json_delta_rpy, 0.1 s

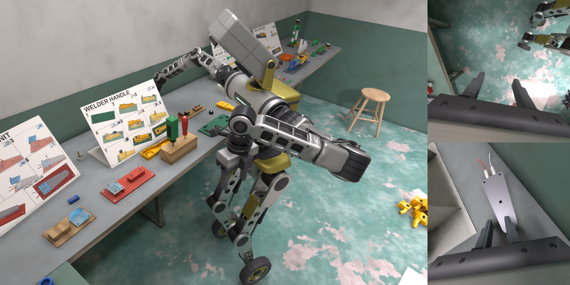R 339 -651 29, 54 16 -82, 10 -99 -13, 26. L 340 331 317, 0 0 -100, -99 -16 0, 60. Base. Camera 693 806 883, -40 -70 -59, -88 46 6

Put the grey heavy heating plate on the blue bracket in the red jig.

{"right": {"position": {"x": -7.0, "y": -5.7, "z": -0.1}, "rotation": {"roll": -0.5, "pitch": 1.0, "yaw": -0.7}, "grip": 0.24}}
